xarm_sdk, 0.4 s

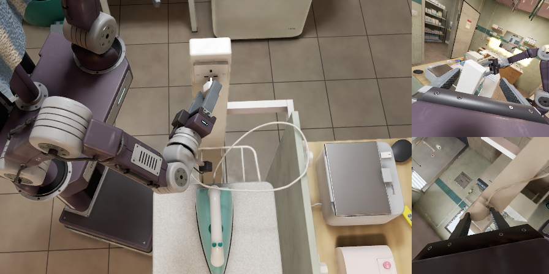R 410 99 1255, 3 97 -24, -55 -18 -82, 53. L 280 283 1357, 65 -73 -22, -71 -68 17, 110. Camera 563 -398 2196, -12 37 -92, 96 29 -1
right.set_servo_cartesian([409.5, 98.6, 1255.3, -106.2, 31.7, -10.7])
right.set_gripper_position(410)
left.set_servo_cartesian([279.9, 283.0, 1356.9, 141.7, -73.8, -8.8])
left.set_gripper_position(850)

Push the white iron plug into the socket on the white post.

right.set_servo_cartesian([408.6, 103.0, 1255.1, -105.8, 30.9, -11.3])
right.set_gripper_position(334)
left.set_servo_cartesian([279.7, 283.0, 1356.9, 141.9, -73.8, -9.0])
